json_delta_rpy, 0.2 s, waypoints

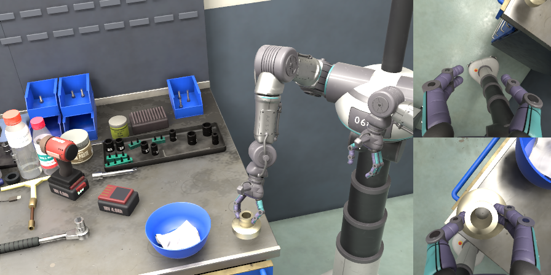R 408 -198 84, 47 -2 -88, -4 -100 0, 30, tips 0 -22 95, 8 18 97, -8 20 97. L 260 30 232, 22 -13 -97, -35 -94 5, 45, tips 0 29 96, 8 -27 97, -8 -28 97. Camera 1176 256 985, -66 -48 -58, -55 83 -7

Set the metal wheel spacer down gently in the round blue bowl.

{"right": {"position": {"x": 0.4, "y": -0.1, "z": 18.6}, "grip": 0.18, "thumb": {"thumb_x": 0.0, "thumb_y": 33.0, "thumb_z": -18.3}, "index": {"index_x": 0.0, "index_y": -26.9, "index_z": -12.9}, "middle": {"middle_x": 0.0, "middle_y": -28.1, "middle_z": -13.0}}, "left": {"position": {"x": -0.2, "y": 0.1, "z": 0.0}, "grip": 0.55, "thumb": {"thumb_x": 0.0, "thumb_y": 0.0, "thumb_z": -0.1}, "index": {"index_x": 0.0, "index_y": -0.3, "index_z": 0.0}, "middle": {"middle_x": 0.0, "middle_y": -0.3, "middle_z": 0.0}}}
